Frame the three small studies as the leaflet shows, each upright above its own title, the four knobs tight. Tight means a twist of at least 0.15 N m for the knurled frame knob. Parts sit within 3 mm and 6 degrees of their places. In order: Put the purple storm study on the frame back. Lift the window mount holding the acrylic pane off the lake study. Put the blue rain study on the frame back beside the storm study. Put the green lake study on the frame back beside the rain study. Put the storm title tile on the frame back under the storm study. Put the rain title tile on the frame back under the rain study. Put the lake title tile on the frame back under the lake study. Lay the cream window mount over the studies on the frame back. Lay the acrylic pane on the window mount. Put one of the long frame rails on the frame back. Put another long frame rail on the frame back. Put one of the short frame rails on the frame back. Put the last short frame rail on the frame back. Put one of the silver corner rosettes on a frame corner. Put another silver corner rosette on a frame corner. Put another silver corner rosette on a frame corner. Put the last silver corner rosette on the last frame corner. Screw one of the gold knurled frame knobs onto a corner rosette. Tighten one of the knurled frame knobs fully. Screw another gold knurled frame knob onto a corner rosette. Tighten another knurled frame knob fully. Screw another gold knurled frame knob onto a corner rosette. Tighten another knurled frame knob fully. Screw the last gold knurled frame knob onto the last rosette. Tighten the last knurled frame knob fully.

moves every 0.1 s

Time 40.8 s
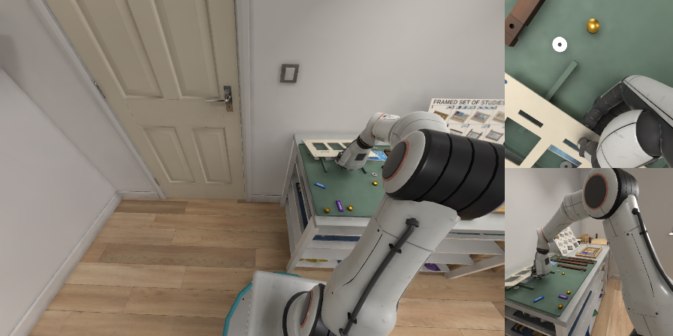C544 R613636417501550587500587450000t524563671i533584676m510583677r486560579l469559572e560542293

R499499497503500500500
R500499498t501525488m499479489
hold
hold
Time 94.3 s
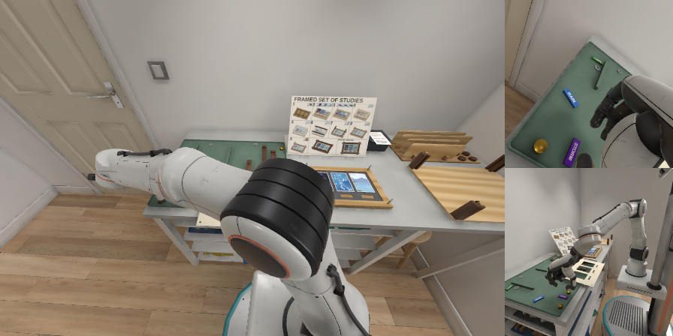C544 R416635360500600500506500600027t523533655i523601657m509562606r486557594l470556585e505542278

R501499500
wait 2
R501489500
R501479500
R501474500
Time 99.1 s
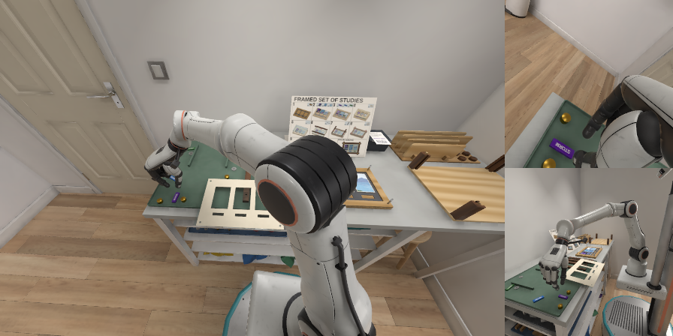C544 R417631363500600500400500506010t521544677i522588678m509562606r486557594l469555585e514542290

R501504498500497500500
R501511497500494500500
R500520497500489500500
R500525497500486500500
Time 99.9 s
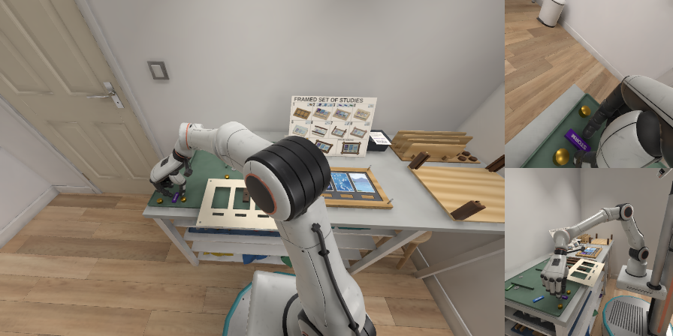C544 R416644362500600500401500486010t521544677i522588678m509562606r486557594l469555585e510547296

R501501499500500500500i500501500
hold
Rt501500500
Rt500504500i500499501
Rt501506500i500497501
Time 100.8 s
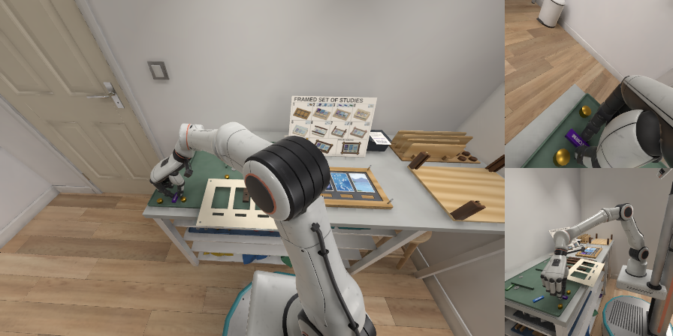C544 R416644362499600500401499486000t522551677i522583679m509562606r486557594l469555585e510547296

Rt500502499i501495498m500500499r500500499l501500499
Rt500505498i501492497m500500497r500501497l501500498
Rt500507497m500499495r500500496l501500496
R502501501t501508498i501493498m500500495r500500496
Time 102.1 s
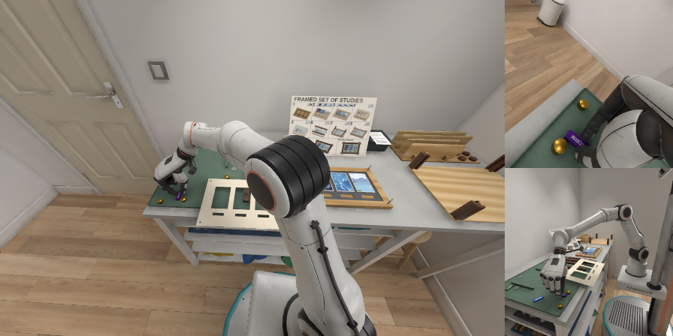C544 R419644365500600500401500486000t521551677i523583679m509563597r486557587l470557579e510547298

Rt500497500i499503500
Rt500494500i499506500m500499501r500500501l500499501
Rt500490500i498511500m500500503r500500503l500499502
Rt500493500i498513500m500500503l500500502
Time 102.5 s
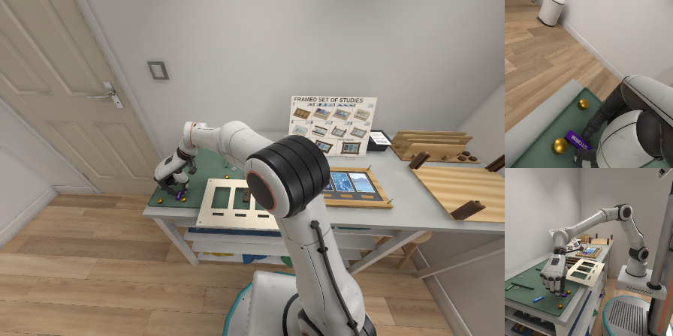C544 R419644365500600500401500486008t521545677i522587678m509562599r486557588l470556580e510547298

Ri498511500m500500503r500500503l500500502
Ri499507500m500500503r500500503l500500502
Rm500500503r500500503l500500502
Rt500501500i500504500m500499503l501499503
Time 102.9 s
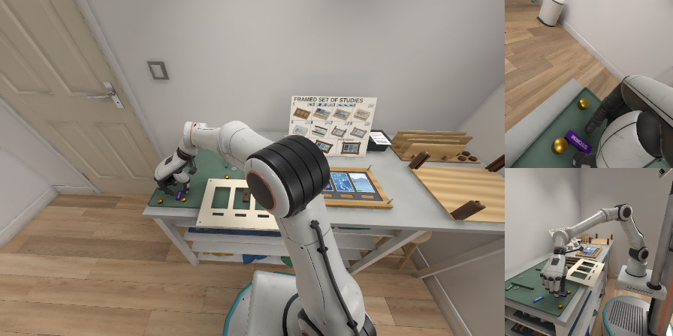C544 R419644365500600500401500486017t521541677i521596678m509562604r486557592l469556582e510547298

Rt501505499i501496500m500499500r499500500l501500501
Rt501509498i501491499m500500495r500500496l501500497
Rt501509497i501489498m500499495
Rt500506498m500500495r500500496l501501496
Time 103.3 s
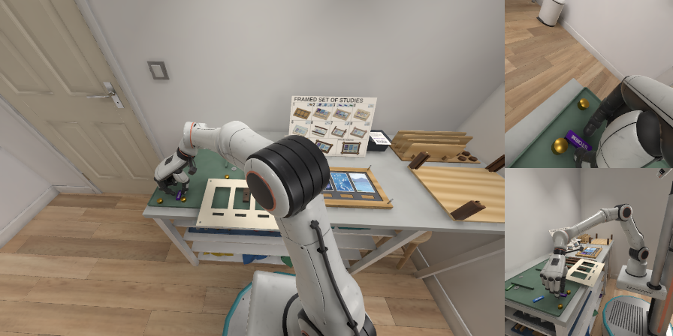C544 R419645365500600500401500486005t522549675i522590677m509562600r486557590l470556581e510547298

Rm500500496r500500496l501501497
Ri500499500m500500496r500500496l501501497
Rm500500496r500501496l500501497
R501497499t499490503i499506502m499500504r500499505l500499503
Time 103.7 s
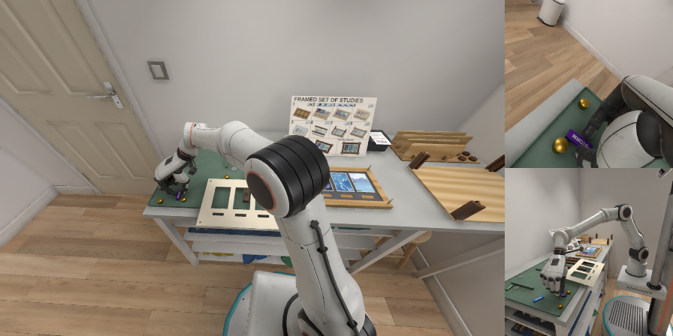C544 R419645365500600500401500486001t522551674i523586676m510561596r486557586l470557577e510547298

R501493499m499500506
R501486499l500499504
R501476500m500500503r499500503l500500502
R500469500t500499500m500500503r499501502l500500503
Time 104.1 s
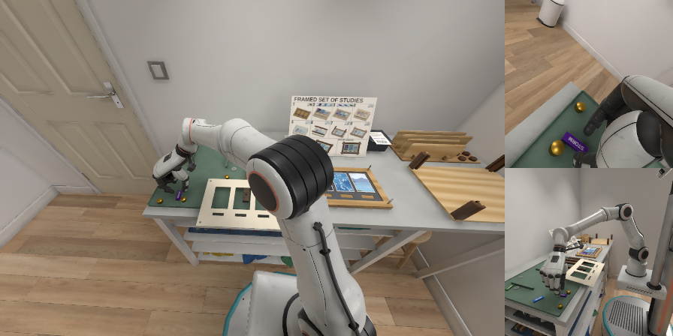C544 R419639365500600500401500486014t521542677i522593678m509561601r486556592l470556581e511546296

R500466500m500500503
R501469499m500501503r500501501l500500502
R501476499
R501484499m500501502
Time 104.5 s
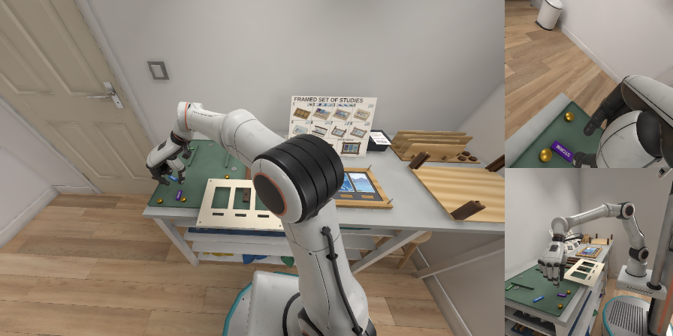C544 R419627365500600500401500486014t521541677i522593678m509561604r486557593l469556584e513544294

R500492499
hold
hold
R501499500
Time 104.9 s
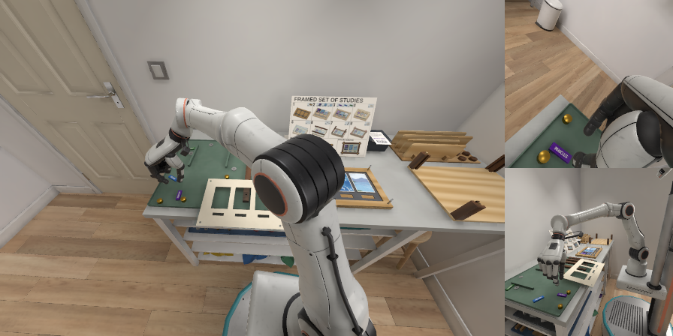C544 R419625365500600500401500486014t521541677i522593678m509562605r486557594l469556584e513544294

Rt500499500
Rt500492502i499509503
Rt500479503i498525503
Rt500461502i499536502
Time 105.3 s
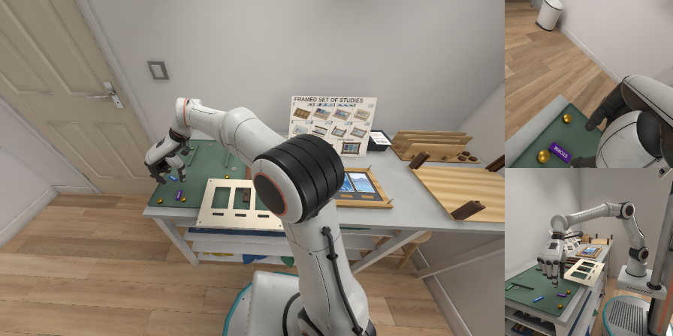C544 R419625365500600500401500486038t521526679i520611681m509562606r486557594l469556584e513544294

Rt501457498i500534499
Rt501470496i501522497
Rt500482496i501518496
hold
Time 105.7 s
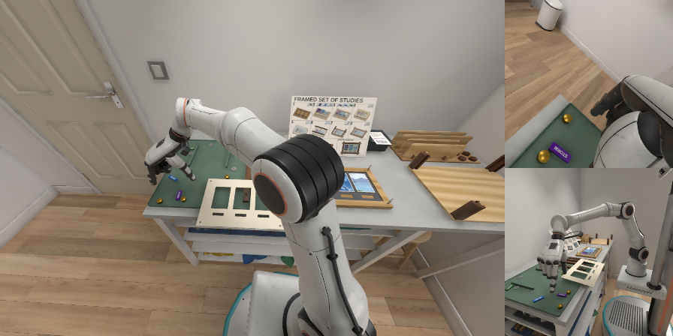C544 R419625365500600500401500486094t521487676i521643678m509562606r486557594l469556584e513544294

hold
hold
R501499499500505500500t500501500i500493502
R501499499500511500500t500506501i500485502
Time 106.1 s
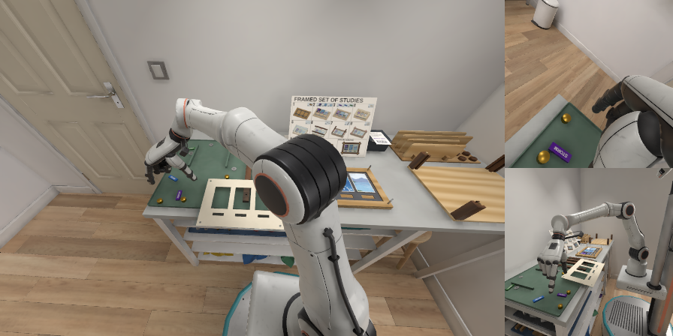C544 R419625365500600500400500491095t521486676i522644677m509562606r486557594l469556584e513544294

R501498498500520500500t500511501i500482502
R501498497501527500500t500515501i500487500
R501498497501528500500t500513500i500488500
R501498498501526500500t500512500i500488500
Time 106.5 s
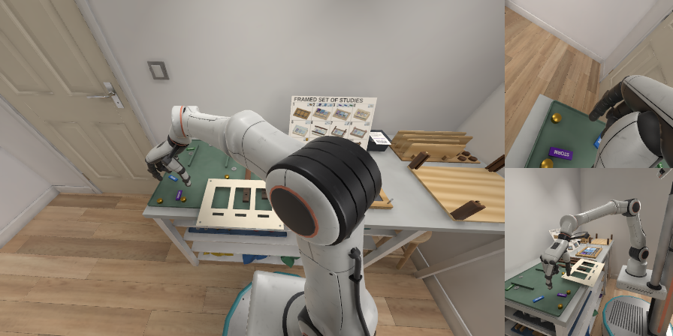C544 R419625364500600499404501529068t521503677i522624678m509562606r486557594l469556584e517540286

R500498498502525500500t500512500i500487500
R501498498502525500500t500512500i500488493
R501498498501524500500t500511500i500488486
R500498498501523500500t500509497i501489480
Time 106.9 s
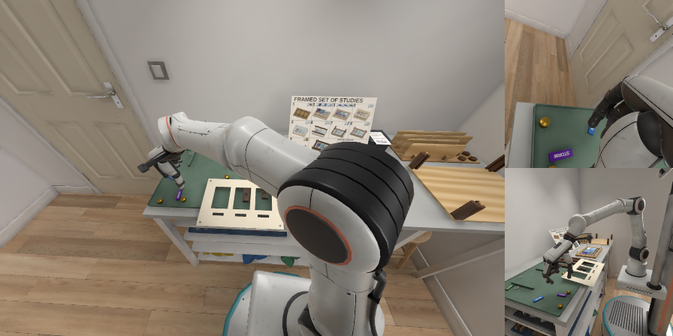C544 R419625364500600498421501562045t521517677i522605667m509562606r486557594l469556584e520537279

R500499498502523499500t500509491i500497491
R500499498502523499500t501510483i501497493
R501499498501524499500t501507485
R501499499501525499500t501504490
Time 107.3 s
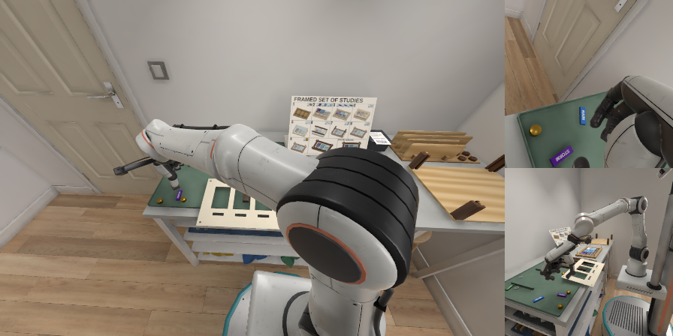C544 R419625364499600499448501586030t523529659i523600656m509562606r486557594l469556584e519536276

R501499499501528499500t500503497
R500500499501532499500t499503500i500497499m500500498r500500499l501500499
R500503499502531499500t500501499i500499500m499500500r500501500l501499501
R501509499501527498500t500501500i500498500m500500499r500500499l501500500
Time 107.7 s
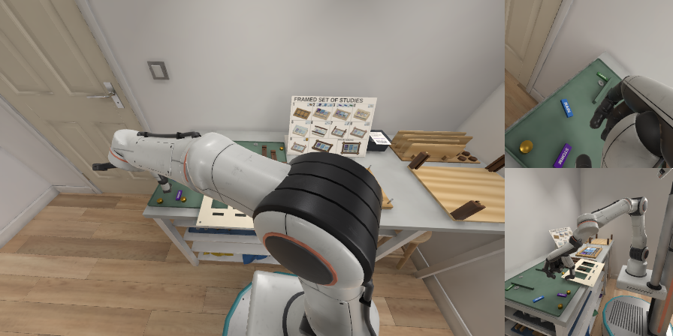C544 R419626363498600500491500600027t523532657i524599656m508562605r486557593l470555584e514538276

R501515499500520498500t501500497i500502501m500500501r500500501l500500501
R501520499500511499500i500502500
R501519499501505499500
R501514500t500500499
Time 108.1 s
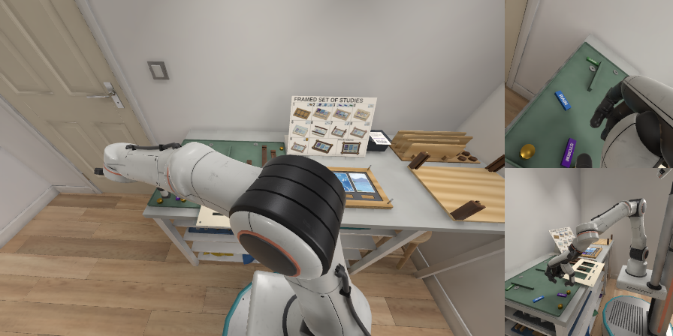C544 R419634363500600500507500600027t523532655i524601656m509562605r486557594l470556585e507541278

R501507499
hold
hold
R501499500
R501503500500499500500
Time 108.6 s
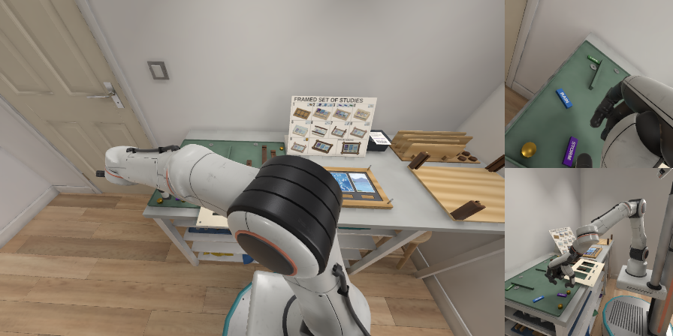C544 R419635363500600500507500600027t523532655i524601656m509562606r486557594l470556585e507541279

R501509500500497500500
R501516499499495500500
R502521499499493500500
R502522499500494501500
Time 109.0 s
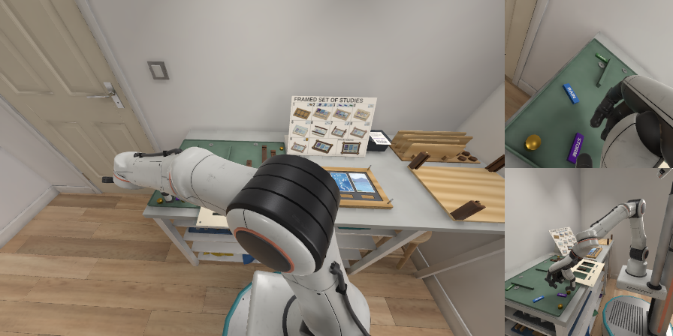C544 R420642363501600499499501600027t523532655i524601656m509562606r486557594l470556585e506542280

R501520499501495501500
R501515499
R501511499
R501506500
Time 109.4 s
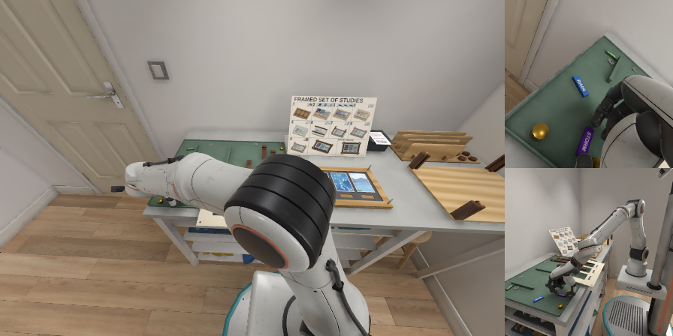C544 R420649363500600500495500600027t523532655i524601656m509562606r486557594l470556585e506542280

R501504500
hold
hold
R501498499500500500500
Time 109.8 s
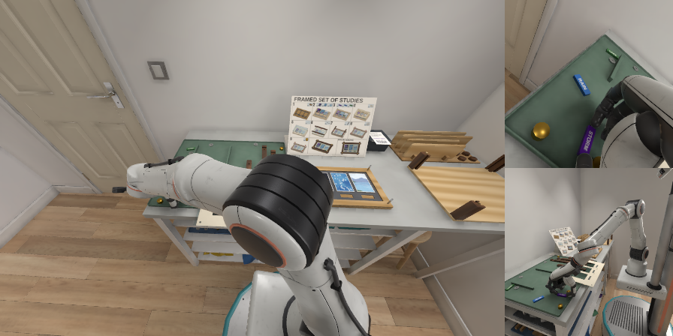C544 R419650363500600500495500600027t523532654i524601656m509562606r486557594l470556585e505542281

R501496499t501505500i500498500
Rt501507500i500495500
R501497500
Rt500501500i500499500
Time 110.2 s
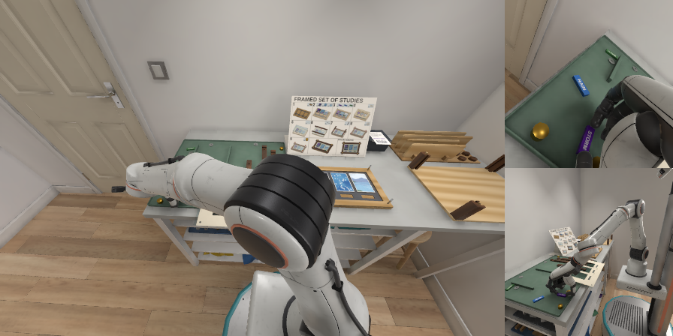C544 R420649363500600500495500600024t524536655i523600657m509562606r486557594l470556585e506542280

Rt500503498i501497498m500500498r500500498l501500498
Rt500505498i501494498m500499495r500500496l501500496
Rt500506498i501494498r500500496
R500496499i501493498m500500495r500500496l501501496
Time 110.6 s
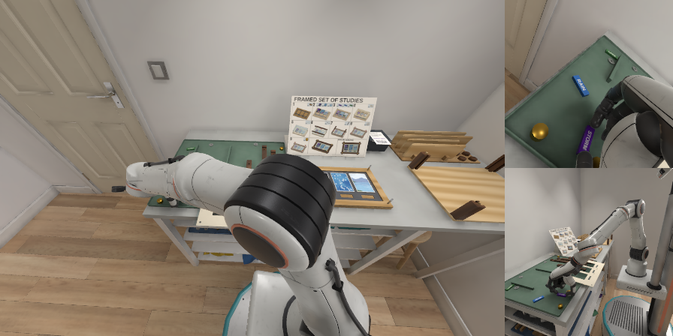C544 R420649363500600500495500600023t524535655i524600657m509561601r486557591l470556581e506542280

R500492499m500500495r500500496l501501496
R501482500r500500496
R501474500m500500496r500501496l500501497
R501472500m500500496r500501496l500501497
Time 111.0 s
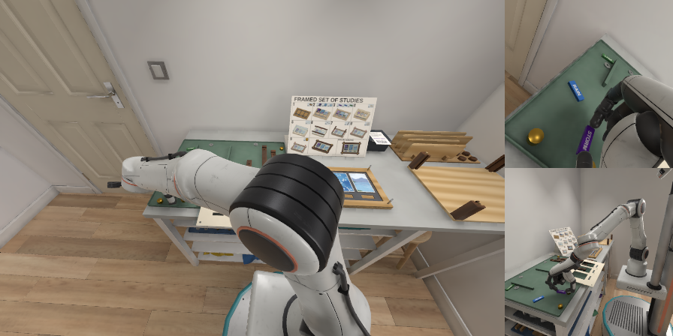C544 R420642363500600500495500600024t524535655i524599657m509561596r486557586l470557577e508541279

R501478500m500500496r500501496l500501497
R500488500m500501496r499501496l500501497
hold
Rm500502498r499502498l500501498
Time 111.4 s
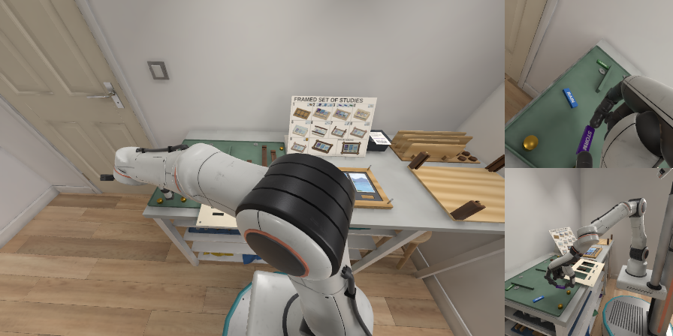C544 R419636363500600500495500600024t524535655i524599657m509562591r486558581l469559573e509540278

hold
R501498499
R501494499m500501499r500502499
R502488500
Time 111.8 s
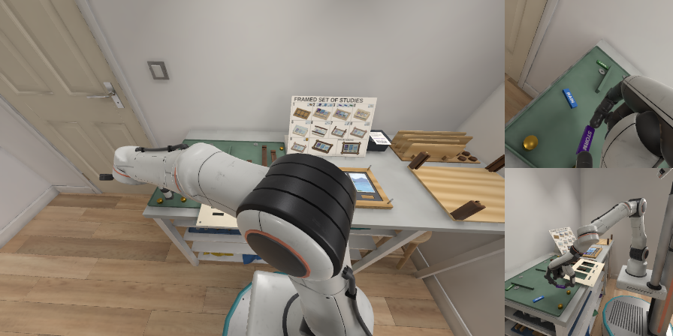C544 R420635363500600500495500600025t524535655i524599657m509564589r486560580l469559572e509540278

R506480500500499500500
R513475500500497500500
R526477500500493500500
R539483500500490500500
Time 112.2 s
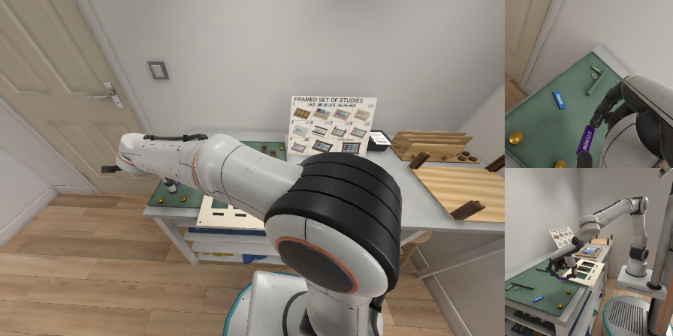C544 R427626363500600500487500599025t524535655i524599657m509564589r486561579l469559572e516537275

R552490500500487500500
R560496500499484501500
R562499499499484501500
R561499500500485500500
